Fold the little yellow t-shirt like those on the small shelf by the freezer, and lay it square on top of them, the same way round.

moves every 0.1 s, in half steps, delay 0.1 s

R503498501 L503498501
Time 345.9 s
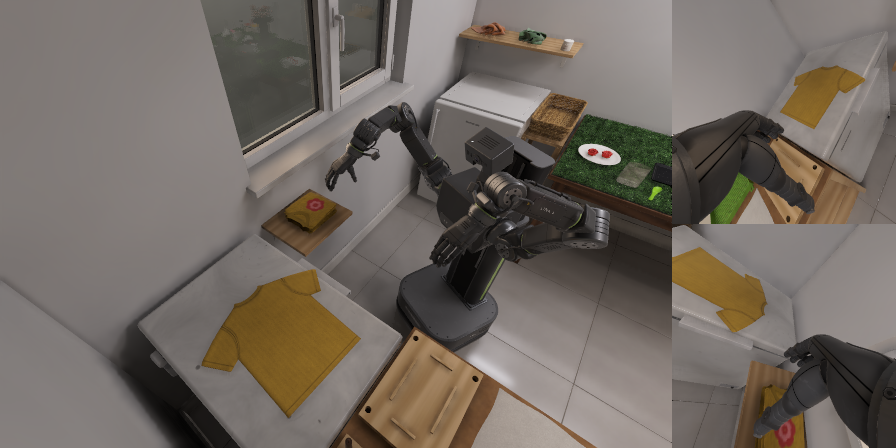C547 R500691477500600500410500456081t513490603i518589604m503590605r489590602l476588586e559667550 L568669380500600500590500544080t513510603i518411604m503410605r489410602l476412586e656660391

R503494501 L503494501
R503484501e499486498 L503484501e497486499
R503468501e499470498 L501468502e497470499
R501452502e499454498 L501452502e498454501
R503436501e500446496 L503436501e495444503
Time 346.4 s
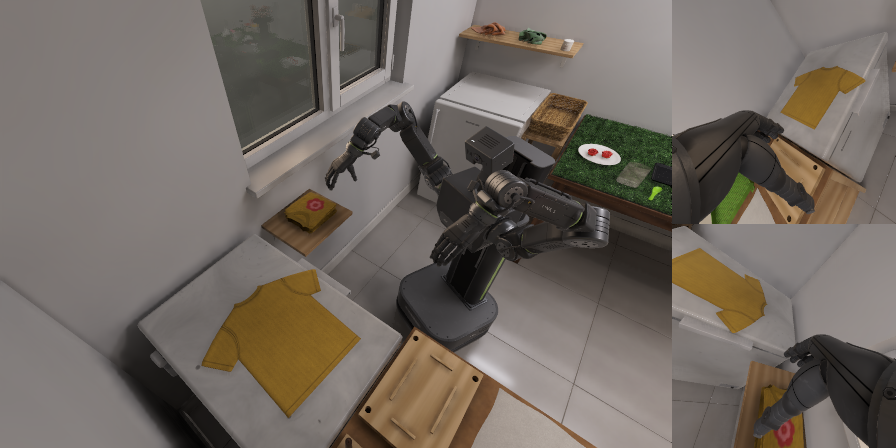C547 R500689477500600500410500456081t513490603i518589604m503590605r489590602l476588586e559665550 L568667380500600500590500544080t513510603i518411604m503410605r489410602l476412586e656659391

R501432502e500442496 L503432501e495442503
R503436501e498442496 L503436501e496442502
R503440501e499442498 L503442501e497442499
R503444501e497444499 L501444502e500442500
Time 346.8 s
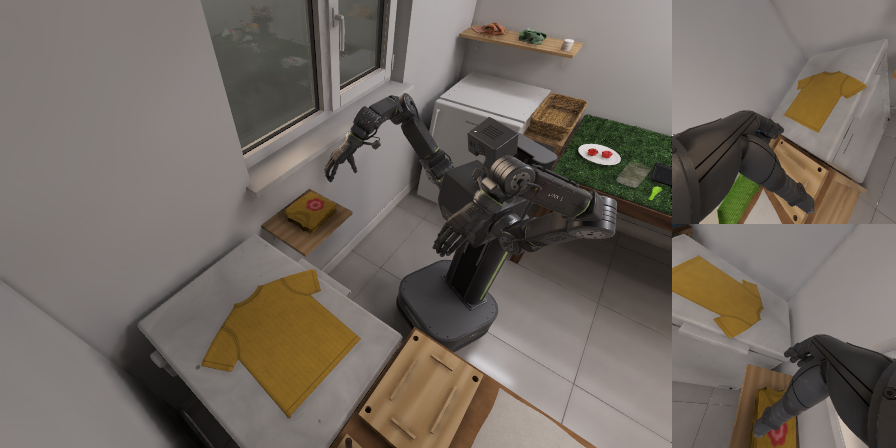C547 R500679477500600500410500456081t513490603i518589604m503590605r489590602l476588586e559656550 L568657380500600500590500544080t513510603i518411604m503410605r489410602l476412586e655650391

R501442502e499442498 L503442501e498442501
R501442502e499444498 L503442501e497444499
R501442502e499444498 L503442501e497444499
R503442501e499444498 L503442501e497444499
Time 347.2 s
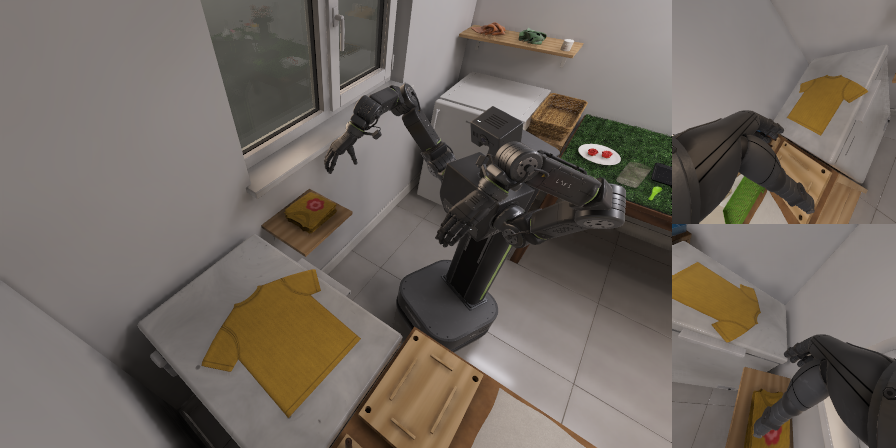C547 R500670477500600500410500456081t513490603i518589604m503590605r489590602l476588586e559647550 L568648380500600500590500544080t513510603i518411604m503410605r489410602l476412586e655640391

R503444501e499444498 L501442502e497444499
R503448501e498446501 L501448502e501444497
R503460501e497450504 L501460502e504450495
hold
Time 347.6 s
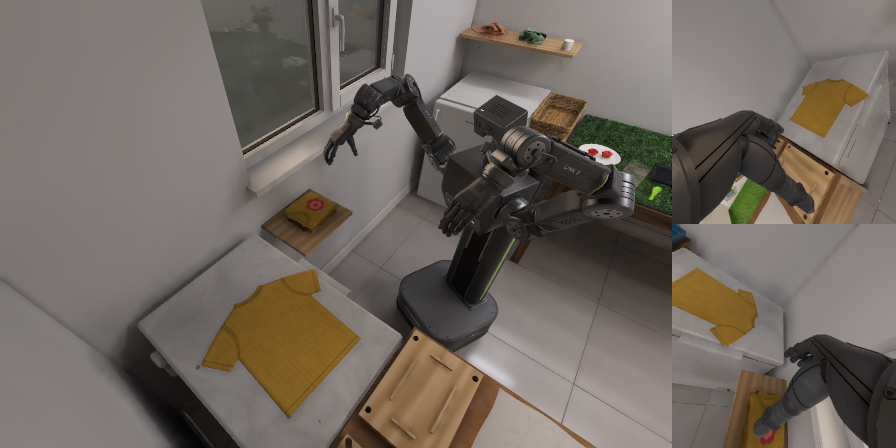C547 R500661477500600500410500456081t513490603i518589604m503590605r489590602l476588586e559638550 L568639380500600500590500544080t513510603i518411604m503410605r489410602l476412586e655632391

hold
hold
hold
L504498503
L504498503
